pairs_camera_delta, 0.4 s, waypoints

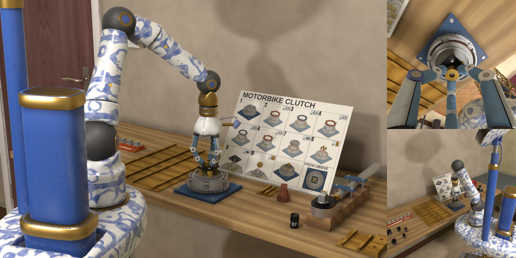R 47 99 1765, 1 96 28, -39 26 -88, 23, tips 0 -18 146, 17 11 146, -17 10 146. Base. Camera 693, 0 -96 -28

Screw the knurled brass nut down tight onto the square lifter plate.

position x=+0 y=+0 z=+1 rotation rx=+0.0 ry=+25.4 rz=+7.4 grip=-15 thumb thumb_x=+0 thumb_y=+11 thumb_z=-5 index index_x=-14 index_y=-7 index_z=-7 middle middle_x=+13 middle_y=-8 middle_z=-7
